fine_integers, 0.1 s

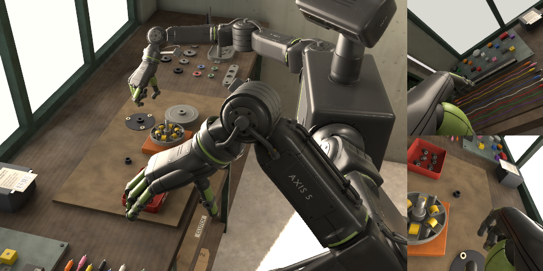R 566 -364 118, -10 5 -99, 53 85 -1, 25, tips 16 19 107, 16 75 108, 6 43 74, -9 40 66, -21 39 59. L 327 440 456, 0 0 -100, -100 0 0, 96, tips 15 12 123, 21 -106 124, 4 -106 125, -13 -107 122, -28 -104 102. Base. Camera 227 951 976, 9 -80 -59, -99 -12 1
56564,-36428,11784,-8382,-29128,-301,2548,1616,1860,10654,1621,7507,10777,638,4309,7396,-950,4014,6560,-2093,3935,5940,32728,44007,45646,22194,-22210,-4,9600,1504,1197,12309,2112,-10565,12424,396,-10618,12530,-1256,-10691,12154,-2815,-10438,10221,0,0,0

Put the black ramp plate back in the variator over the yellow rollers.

58657,-38455,9083,-11583,-27830,-658,2245,1623,2177,10555,1622,7198,10680,637,4309,7251,-952,4015,6460,-2082,3933,5842,32712,44011,45692,22193,-22203,6,9600,1503,1197,12309,2112,-10565,12424,396,-10618,12530,-1257,-10691,12154,-2815,-10438,10221,-7,-17,-2
